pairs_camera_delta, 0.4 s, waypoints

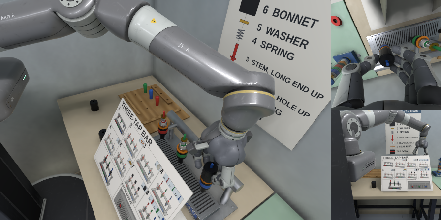R 134 170 563, -8 70 71, -25 -70 67, 36, tips 0 -29 176, 30 23 177, 0 31 178, -30 24 177. Camera 703, 6 -76 -65

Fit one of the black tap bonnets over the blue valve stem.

position x=-2 y=+1 z=+0 rotation rx=-2.7 ry=+35.4 rz=+30.0 grip=-15 thumb thumb_x=+0 thumb_y=+5 thumb_z=-1 index index_x=+0 index_y=-1 index_z=+0 middle middle_x=+0 middle_y=-8 middle_z=-2 ring ring_x=+0 ring_y=-1 ring_z=+0
